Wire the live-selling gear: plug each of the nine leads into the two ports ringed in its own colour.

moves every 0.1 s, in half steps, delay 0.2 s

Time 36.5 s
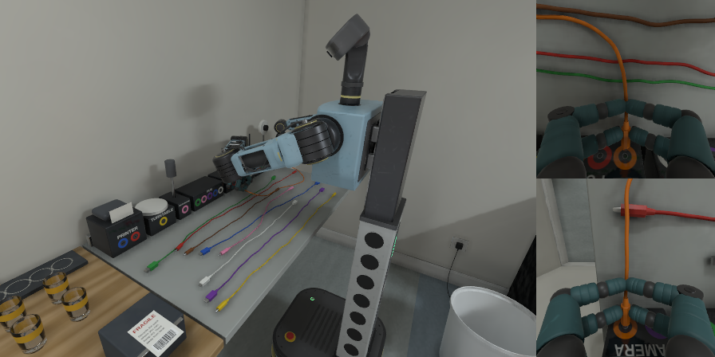C523 R518635613502600498450500414000t519494609i519506609m481511607r481489607e588561593 L470635529500600500450500413000t518506609i519494609m481490607r481511607e473575452

L490498505
hold
hold
hold
hold
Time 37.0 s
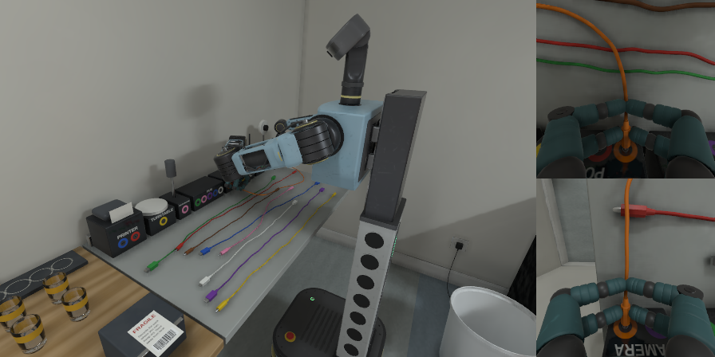C523 R518635613502600498450499414000t519494609i519506609m481511607r481489607e588561593 L469635530499600501450500413000t518506609i519494609m481490607r481511607e474575453

R497498501t500509493i500487489m500489492r500511492 Lt500492494i500513490m500511492r500488492
R494498501t500510492i500486488m500487491r500513491 L493500500t500491493i500514488m500513491r500487491
R493498503m500487490 L491500504t500491492m500513490r500487490
R491500504t500509493i500487489m500488492r500511492 L488500504i500514488
R487500506t500507495i500489492m500491494r500509494 L484500506
R483500508t500505497i500492495m500495497r500506497 L481500507t500491493
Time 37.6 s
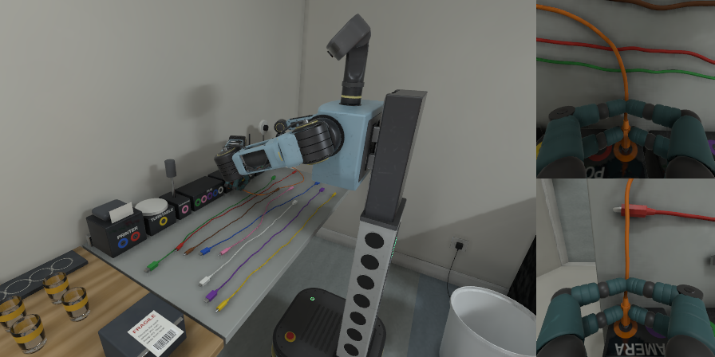C523 R518635613502600499450500414000t519495608i519506609m481510607r481490607e588561593 L468635530499600501450500413000t519506608i519494608m481490607r481511607e474574454

R480500509t500503498i500495497m500498499r500503499 L479500508
R479500510t500503498i500496497r500501499 L477500509
Ri500495497 L480500509r500488491
Rr500501500
Rm500499500
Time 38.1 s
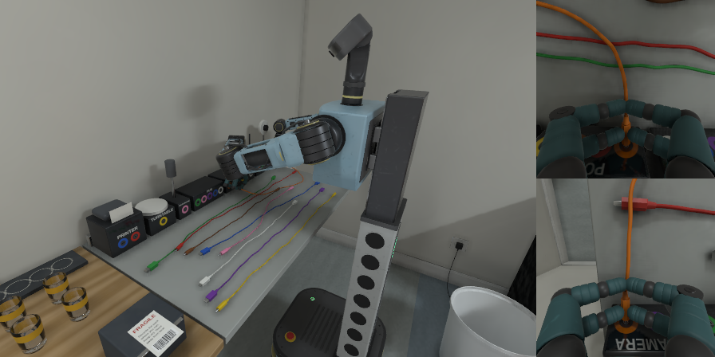C523 R516635614501600499450500414000t519495609i519507609m481509607r481490607e585562592 L467635531499600501450500413000t519505608i519495608m481491607r481510607e474574455

hold
hold
hold
hold
hold
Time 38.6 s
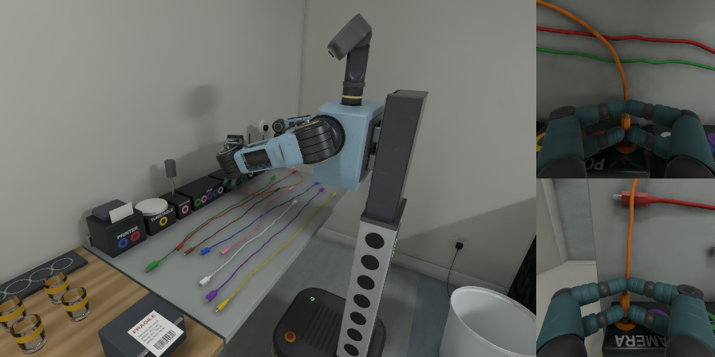C523 R515635614502600499450500414000t519495609i519507610m481509607r481490607e585562592 L466635532499600501450500413000t519505608i519495608m481491607r481510607e475574456

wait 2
R496502500 L496502500
R499502497 L500504496
Rt500500499i500498498m500501500r500501500 Lt500495496i500509492m500508494r500492494
Rt500495500i500503499m500503501r500497501 Lt500503499i500499498m500501499r500499499
R499500497t500492500i500507499m500505502r500495502 L502502497t500509501i500492500m500495501r500504502
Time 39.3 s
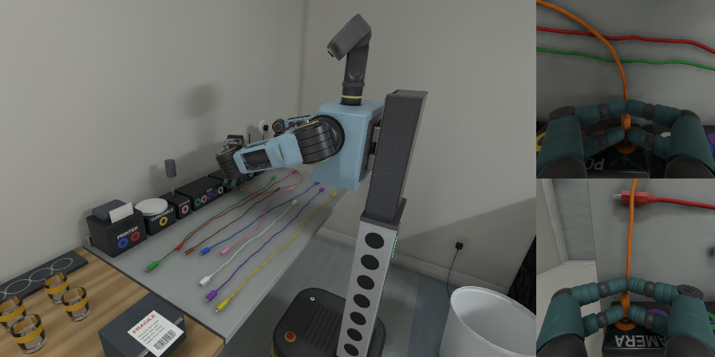C523 R515635614501600499450500414000t519494609i519507610m481509607r481490607e585562592 L466635532498600501450500413000t519505608i519495608m481491607r481510607e474574455

Rt500492500i500507499m500505502 Lt500509502i500491501m500494502r500505503
Ri500506500m500504502r500496502 L500502496t500508502i500492502m500493503r500506503
Rt500498500i500503500m500502501r500498501 Lt500506501i500496501m500497501
Ri500501500 Lt500504501
R505498496r500501500 L500500496r500499500
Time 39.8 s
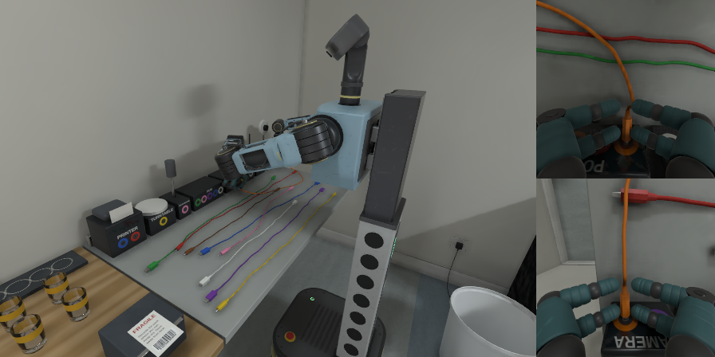C523 R515635614502600498450500414013t519485609i519515609m481515609r481485609e585562592 L466635531499600501450500413014t519515609i519486609m481485609r481515609e474574455

R512504493498502496500 L507504493495502492500t500501501r500499500
R522510488495502492500 L518508487491504485500
R529516485496502491500 L524512485t500500501
R530518483 L527514484495502490500t500498500
R523514486 L521510485
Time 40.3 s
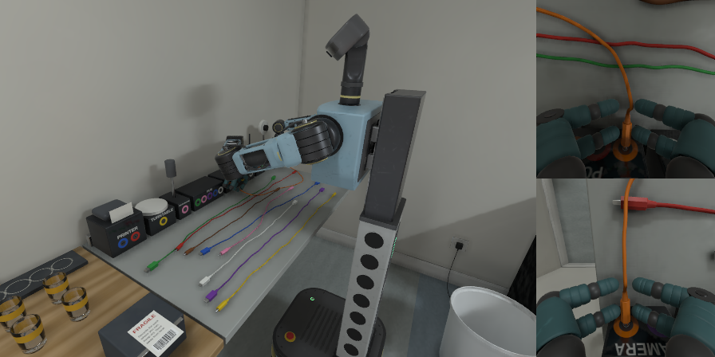C523 R518636613505600497449500414013t519485609i519515609m481515609r481486609e586562592 L468637530504600497449500414016t519517610i519485609m481485609r481515609e475575455

R514506490498500499500
R506502494r500499500
hold
hold
hold
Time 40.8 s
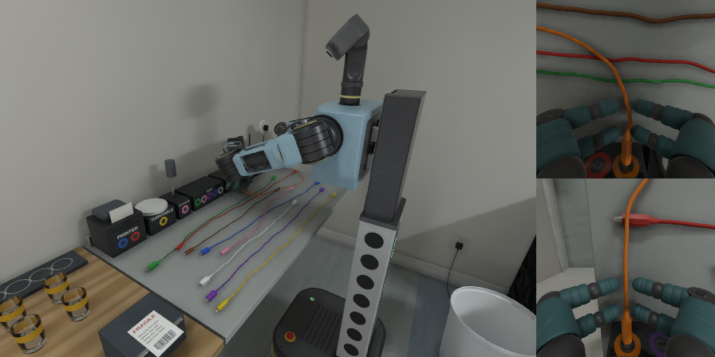C523 R520638612506600496449500414013t519485609i519515609m481515609r481485609e588562592 L471638529506600496449500414014t519515609i519485609m481485609r481515609e475576454

R505492496t500505500i500495500m500495500r500505500 L500496496t500495500i500505500m500505500r500495500
R506488494 L500492493
R506488494t500505500i500495500m500495500r500505500 L500492493t500495499i500505500m500505500r500495499
Rt500505500i500495500m500495500r500505500 L502494494t500495499i500505500m500505500r500495499
Rt500505500i500495500m500495500r500505500 Lt500495500i500505500m500502500r500497500
R499496497t500505500i500495500m500500499r500500499 L501496498t500495500i500505500m500499500r500500499
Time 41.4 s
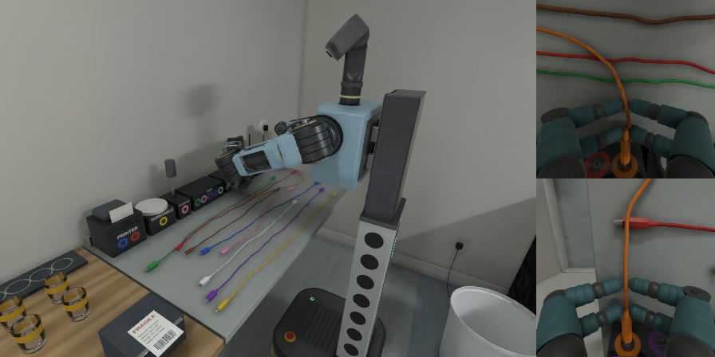C523 R521637611506600496449500414003t519491609i519510609m481510609r481490609e589562593 L471637528506600496449500414004t519510609i519490609m481490609r481510609e474576454

R494490501i500497500m500501499r500499499 L496490502t500499499i500503498m500503498r500497498
R489484502t500504497i500494496m500494496r500506496 L492484505t500495496i500508494m500508495r500492495
R484484506502500501500t500506494i500490492m500489493r500511493 L486484507t500492493i500512490m500513492r500488492
R481488507t500508493i500488490m500487491r500513491 L482490510t500491493i500513489m500513490r500487490
R476494511t500508492i500487489m500487490r500513490 L476496511r500488491
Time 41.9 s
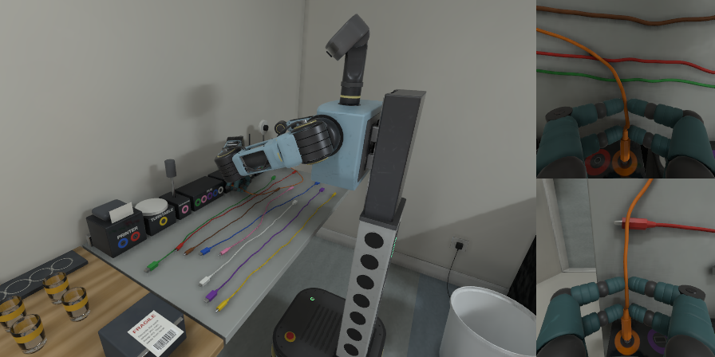C523 R521636611506600496449499414000t519493610i519509610m481509609r481491609e588562593 L471636528506600496449500414000t519508610i519491610m481491609r481508609e474575454

R474498512t500508493i500488490r500512491 L473500513t500492494
R474500512i500488491 Lm500511491
Rt500507495m500489491
L475502510
hold
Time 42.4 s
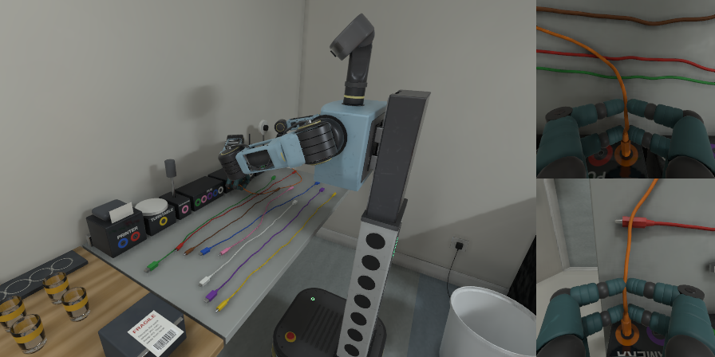C523 R520635612505600497449500414000t519495608i519506607m481507609r481494608e586562592 L470635529506600497449500414000t519508609i519492609m481492609r481508609e475574456

hold
R481504504 L481506504
R485506502 L486508500e495494497
L485508502
R487502501i500490493m500491493 L481504504
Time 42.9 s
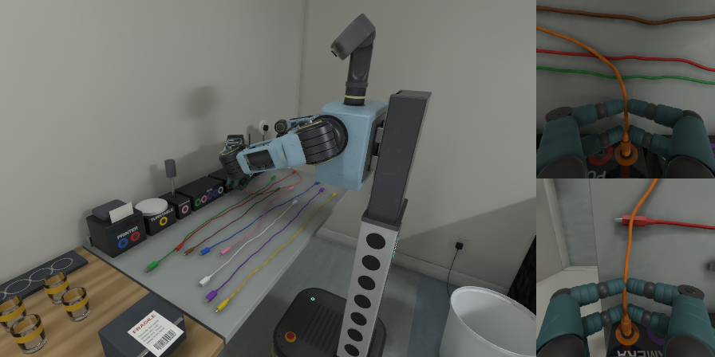C523 R519635612505600497449500414000t519495608i519506607m481504608r481495608e585562592 L470635529505600497449500414000t519508609i519492609m481492609r481508609e475575456

R490496501 L482498505
R489496502 L480494506
Rm500491492
hold
hold
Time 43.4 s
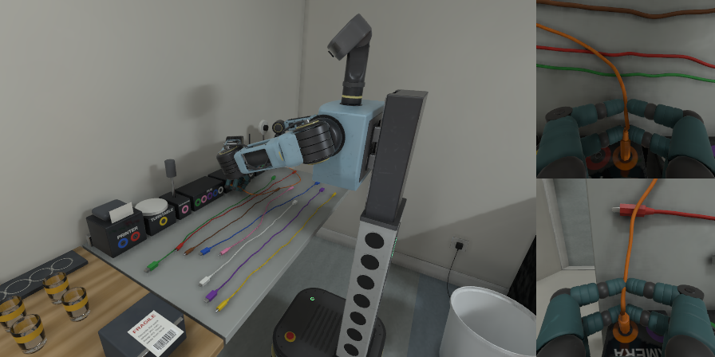C523 R517636613506600496449500414000t519495608i519506607m481505608r481495609e584563592 L469636529506600496449500414000t519508609i519492609m481492609r481508610e475574456

hold
R491500499
R489502498
R485502502
R480502506 Lr500488490
R477500507
R477500509
